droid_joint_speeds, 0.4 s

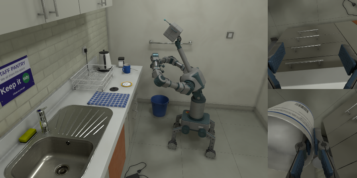R joints 133 34 -84 108 -75 100 -74, 522 -107 779, 0 0 -100, 50 86 0, 5. L joints 147 39 -76 100 120 -115 71, 490 168 932, 0 0 -100, 0 100 0, 96. Torso joints 43. Base. Camera 41 2049 1753, 31 -84 -45, -94 -34 -1

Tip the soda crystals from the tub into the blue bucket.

[-0.19, 0.44, -0.15, 0.02, -0.26, -0.13, 0.07, 1.00, 0.00, 0.00, 0.00, 0.00, 0.00, 0.00, 0.00, 0.00, 0.001, 0.000, 0.000, 0.000]
